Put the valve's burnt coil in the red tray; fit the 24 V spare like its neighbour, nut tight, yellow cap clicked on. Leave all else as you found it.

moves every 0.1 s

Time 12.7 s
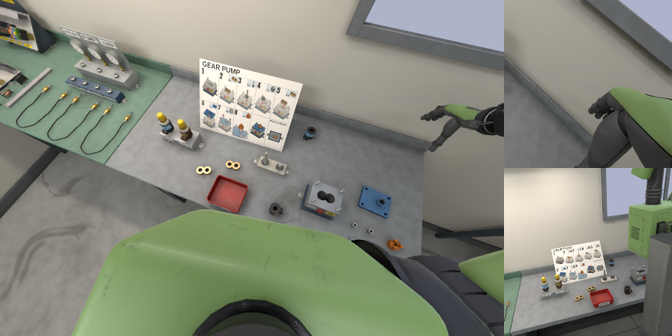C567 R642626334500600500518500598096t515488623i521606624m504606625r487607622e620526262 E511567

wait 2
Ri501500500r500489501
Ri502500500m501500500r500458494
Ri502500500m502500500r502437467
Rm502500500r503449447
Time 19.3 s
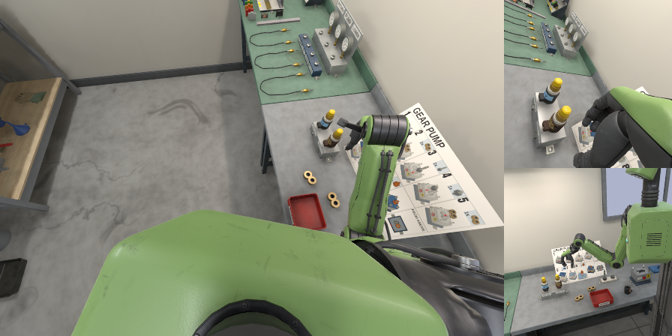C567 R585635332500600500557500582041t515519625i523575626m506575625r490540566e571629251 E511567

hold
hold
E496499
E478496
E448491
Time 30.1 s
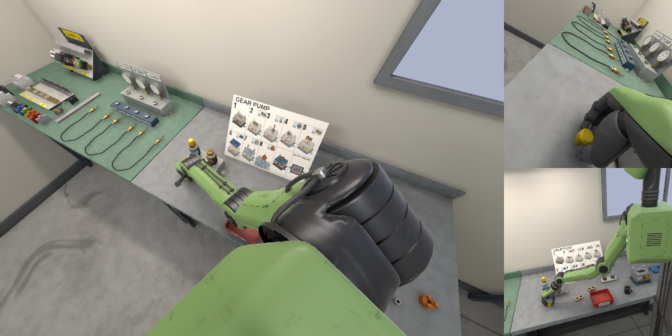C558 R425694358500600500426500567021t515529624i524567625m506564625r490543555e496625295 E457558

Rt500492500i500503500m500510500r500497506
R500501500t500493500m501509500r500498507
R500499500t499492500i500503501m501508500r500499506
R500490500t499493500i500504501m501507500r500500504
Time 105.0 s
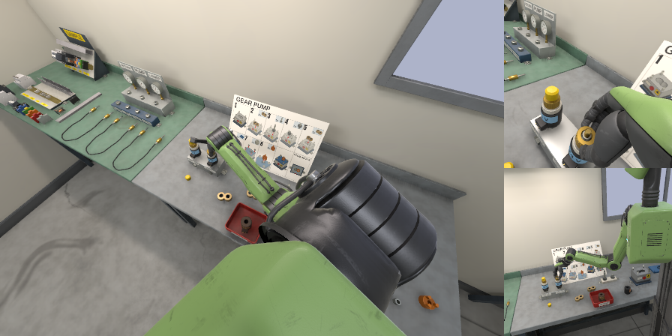C558 R457662373466594495503507600023t511532623i524569625m506570624r490541557e524631298 E457558

hold
R500500502500501501500
Rt511531486i498488496r500501499
hold
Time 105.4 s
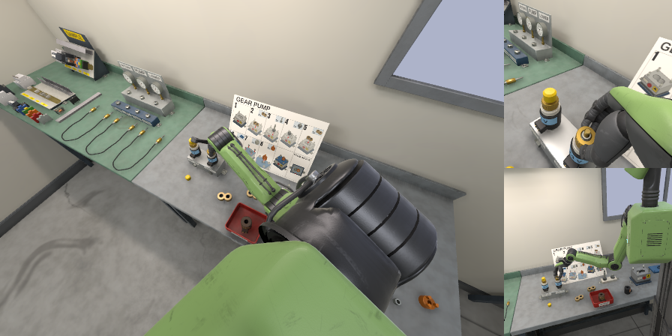C558 R457662372464593495505507600023t511532623i524569625m507570624r490542556e524632298 E457558

Rt510527489i498489497m499491497
Rt504512497i499496499m500496499
R500499503t499500500i500501500m500501500r500499501
Rt499498500i500502500m500502500
R499499502500500499500t500498499i500503500m500504500
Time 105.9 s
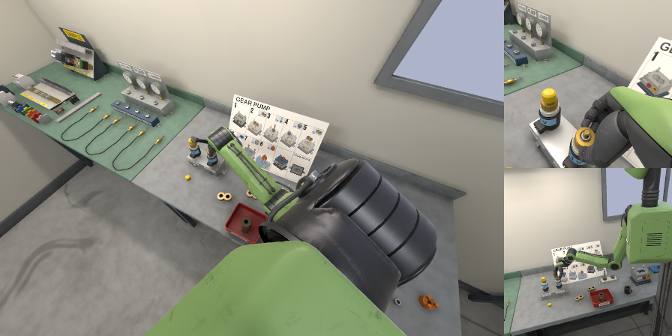C558 R457661373464593495505507600027t511528624i524570625m507570624r490542556e524631298 E457558

R497499501500490491500t500499499i500503500
R495499501501477481500i500501500m500500501
R494499501504465474500t501500500i500498500m500496500
R494500500507457473500m500496500
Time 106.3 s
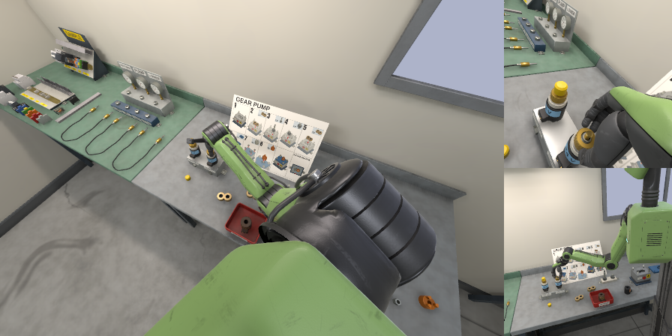C558 R456661373482598491485506599031t511527623i524572625m507572624r490542557e518629301 E457558

R495500498511454474500
R497500496514453477500
R498501495516457481500
R498501495516464485500t503499501i500500501m500500502r500498507
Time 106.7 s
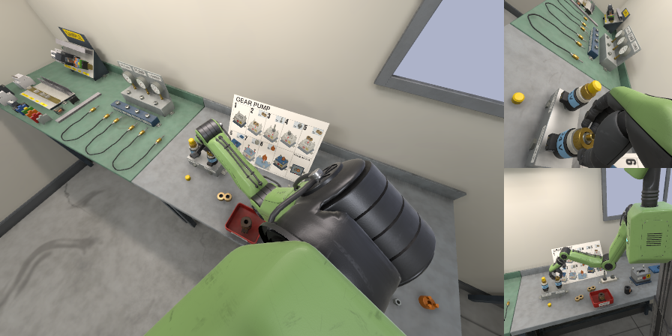C558 R456661373520597513427507568029t512526624i524570625m507569624r490542557e514629300 E457558

R499501497512477491500t503498501i500497501m500497502r500498509
R499501499505490496500m500502501r500499508
Ri500494500
Rt501505499i500497499m500496499
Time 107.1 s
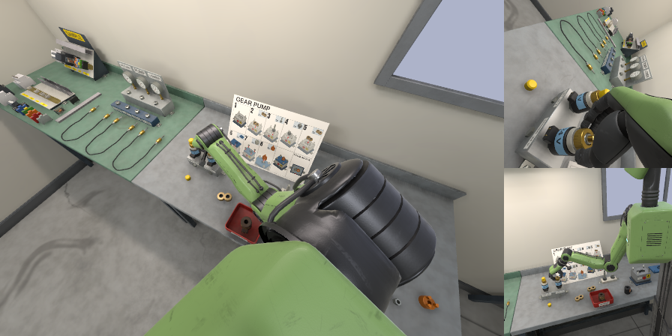C558 R456661373524593527415507552030t515524625i524568626m507569626r490540565e515630298 E457558

R501500501496508503500t502518496i499492498m499489497r500500498
R501499501491517507500t502526492i498489496m499485495r500500497
R502498503488526511500i498488496
R502498504487532513500t504525491i498487496m499486495r500500497
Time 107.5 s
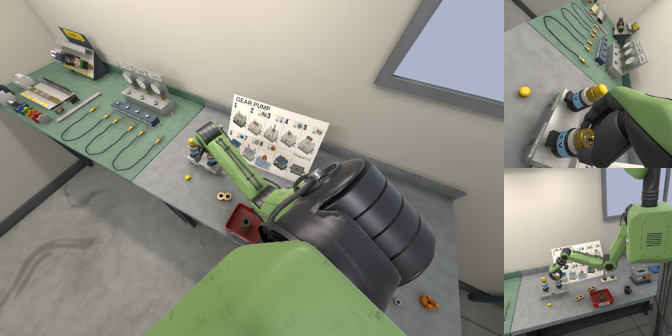C558 R456662372520597513426506567023t513528624i524566625m506567625r490540563e514629300 E457558

R503498504487536516500t506528489i498486495m499485494r500500497
R504499503488539519500t507531488i498485495m500484494
R505499502491539521500r500500497
R505499501493537522500
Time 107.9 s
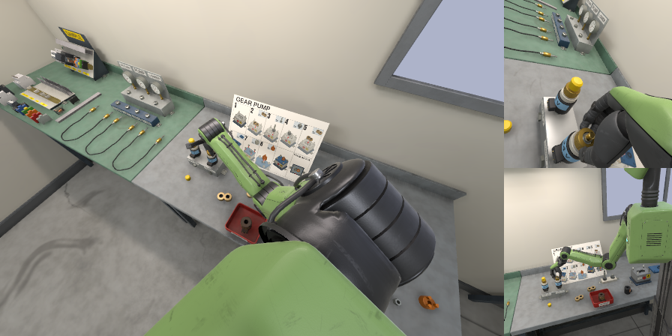C558 R456662373495600492468506595022t510529624i525564625m507566625r490540560e517629302 E457558

R505500500496533522500t510530487m499484493r500501497
R505501499497528522500
R504500499499518515500t514530488i496486495m498483493r500501498
R503500499499508507500
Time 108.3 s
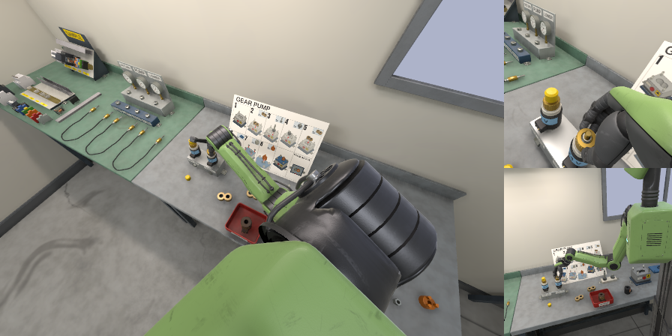C558 R457661373465594495503507600021t508530623i525565625m507567625r490541557e523631298 E457558

hold
Rt515530488i497484494r500501499
hold
hold
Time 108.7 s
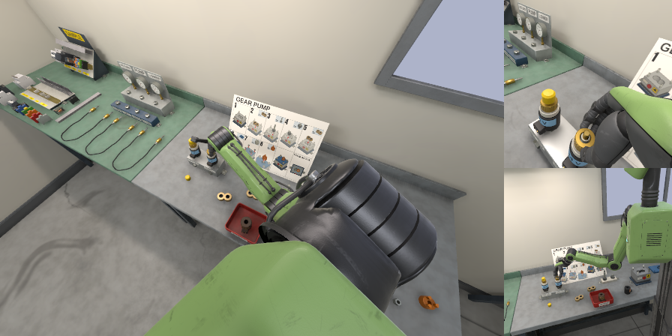C558 R457661373464593495504507600021t509529623i524565625m505566625r490542556e524631298 E457558

Rt510519494i498490497m500490496
Rt501503500i499498500m500498500
R499499500t499499500i500501500m500501500
R499499500500499498500t500498500i500502500m500503500
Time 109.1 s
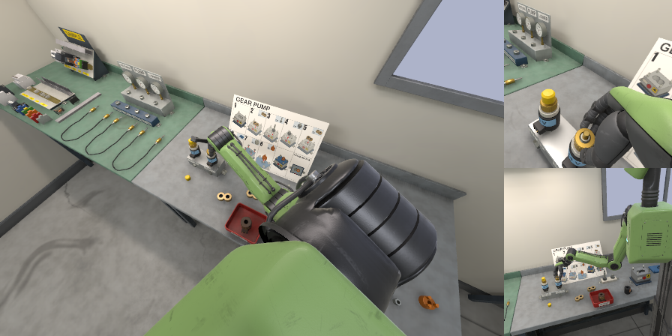C558 R457661373464593495505507600025t509527624i525567625m505567625r490543556e524631298 E457558

R497500500501488489500t500497500i500503500m500504500
R495500500502475479500t502494500i500505500m500505500r500499502
R493499500504463474500t503495501i499505500m501505501r500499505
R494499499508457473500t504497501i499502500m501502501r500497506
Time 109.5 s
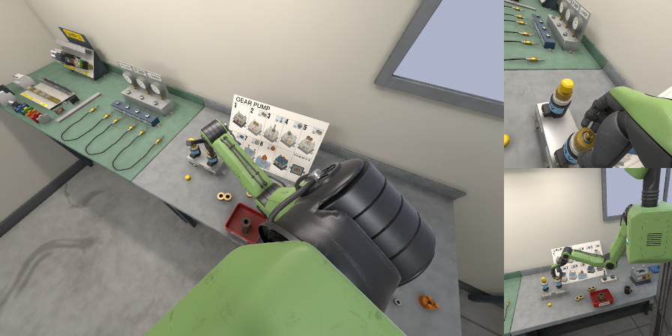C558 R456661373495600492469506595035t511522624i524573625m506572625r490541559e518629301 E457558

R495500498512453475500t504499500m501500500r500498506
R497500496515454477500t503500500r500499505
R498500495516459481500
R498501495515466485500t501504500i500496500m500496500r500501503
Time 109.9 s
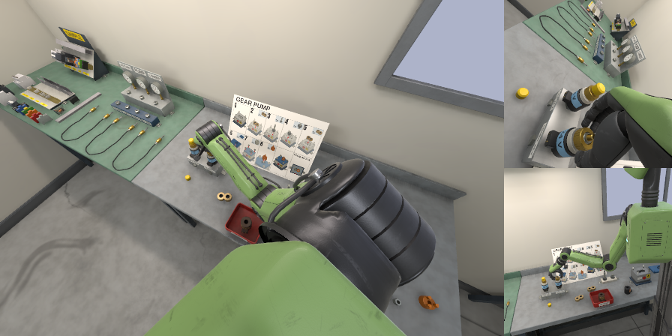C558 R456661372522596518421506561035t514522624i524572625m506572625r490540565e514629300 E457558

R498502497510479492500i500495500m500496500
Rt500504500i500495500m500496500r500500501
R500501500t500503500i500495500m500495500
R500500500499502501500t500500501i500499500m500501500
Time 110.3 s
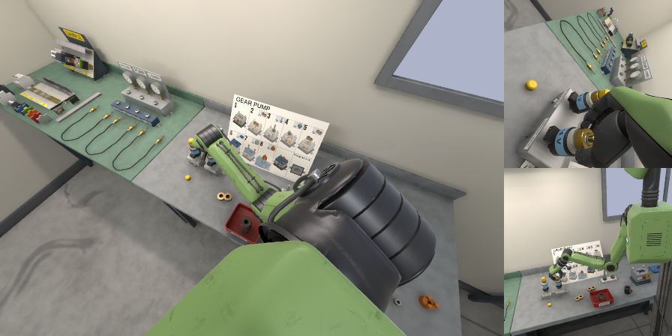C558 R456662372524593527415507552027t515525624i524567626m506567625r490540566e515630298 E457558

R501499501495510504500t501511497i499494498m500495498r500500499
R502499502490519507500t502524492i498489496m499490495r500500497
R502499504487527511500t504532487i498484494m499484493
R502498504487533514500i498484495r500500497
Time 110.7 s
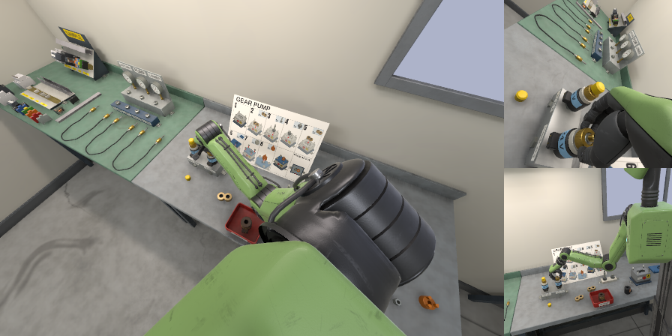C558 R456662372518598508432507573022t512529624i524565625m506567624r490540563e514629300 E457558

R503498504488537517500t506530488i498484495m500484494r500500497
R504498504489538519500t508530488r500500497
R506499503491538521500t512530488r500500497
R507499501493537522500
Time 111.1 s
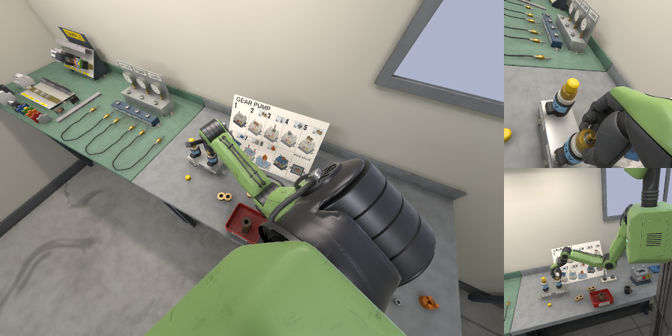C558 R456662373489599491475506597020t506530623i526562625m507567624r490540560e517629301 E457558

R507500500496533523500t517531488m499483494r500501497
R507501500498527521500
R504500499499516514500t519530488i496485495r500501498
R501500499499507506500
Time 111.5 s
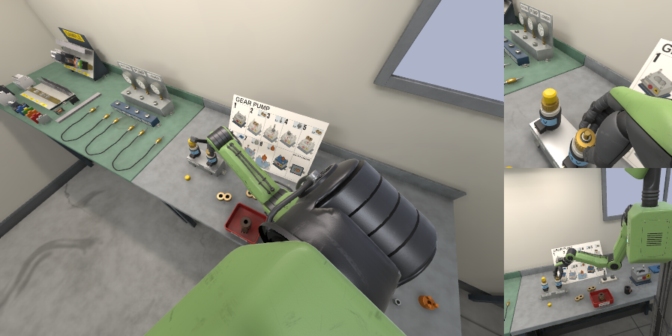C558 R456661373464593495504507600020t506531622i526565625m508567625r490541557e523631298 E457558

R500500500t521529488i495482493m498482492r500501499
hold
Rt517522492i496486495m498486494
Rt506508499i499495499m499495499
Rt499500500i501501500m500501500r500499501
Rt500498500i500502500m501503500
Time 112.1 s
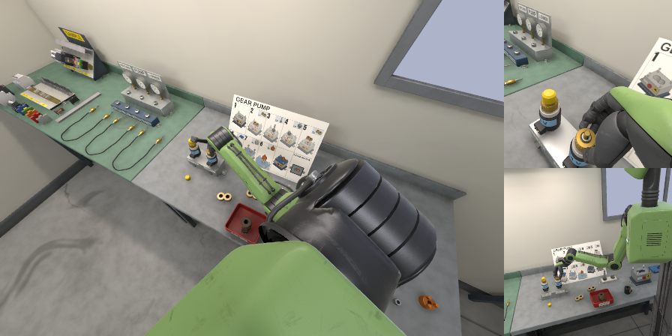C558 R456661373464593495505507600021t505530623i526565626m507567625r490542556e524631298 E457558

R500498500t501497500i500503500m501504500
R500488500500501500500t501496500i500504500m501504500
R499477500t504494500i499505499m500504500r500500502
R495471498500498499500t506496501i498503499m499501500r500499505
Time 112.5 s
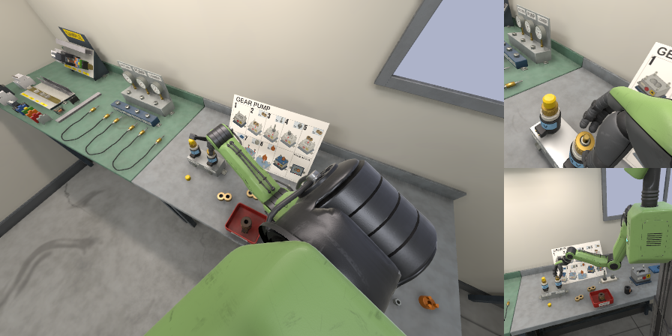C558 R457658373463593496506507600029t506526623i526569626m508572625r490541557e523631299 E457558

R488474495500494497500t507497501i498501500m499498500r500499506
R474486489501485495500t505499501r500499506
R461501484502476493500t504500501
R454518480504469490500t502500501
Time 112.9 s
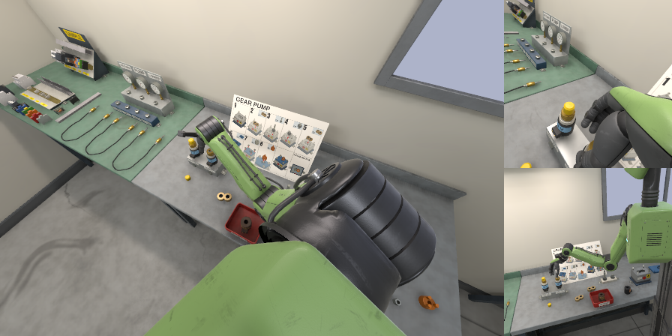C558 R447651369471595491487505599034t513523624i524571625m507571625r490540565e514630299 E457558

R453529480505466489500
R458539481507466489500r500500501
R464545483508469490500
R473551486509473492500t501500500
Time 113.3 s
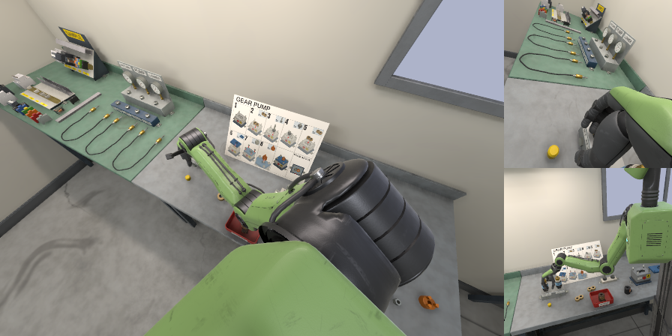C558 R432666361491599491445503583033t514523624i524571625m507571625r490540566e502628295 E457558

R479552489509478493500
R488546493507484495500
R495534496505491497500
R499519499503496499500
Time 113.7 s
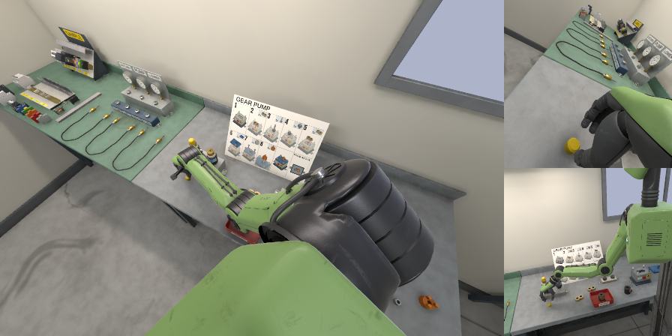C558 R426682358500600499427501568033t515523625i524571625m507571625r490540566e498627294 E457558

hold
hold
hold
R499507500
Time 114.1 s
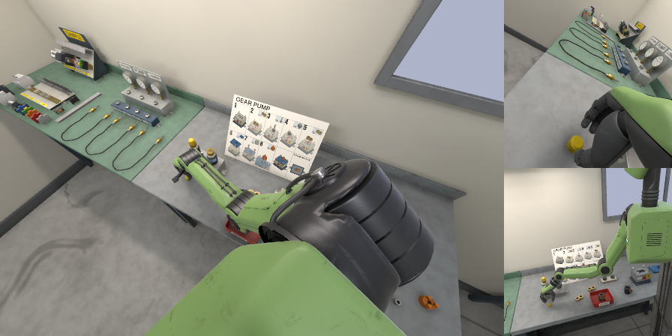C558 R426685358500600500426500567033t515523624i524571625m507571625r490540566e497627294 E457558

R499514500
R499518500
R499517500
R500511500
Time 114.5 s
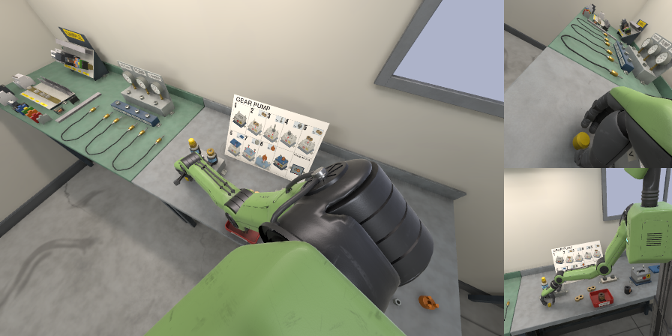C558 R425692358500600500426500567033t515523624i524571625m507571625r490540566e496625295 E457558

hold
R500500500
hold
Rt500505500i500495500m500496500
hold
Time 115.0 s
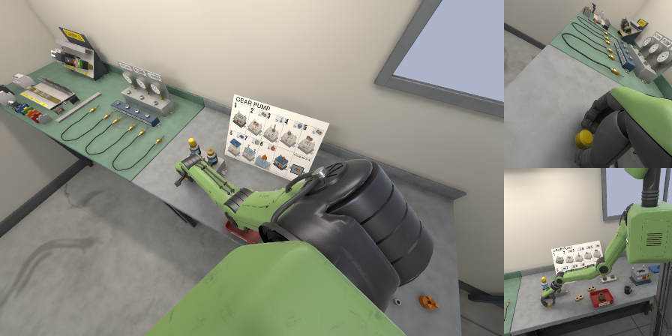C558 R425693358500600500426500567032t515524625i524570626m507570625r490540566e496625295 E457558

R500501500t500505500i500494500m500495500
Rt500505500i500494500m500495500
Rt500504500i500494500m500495500
Rt500504500i499494500m500495500
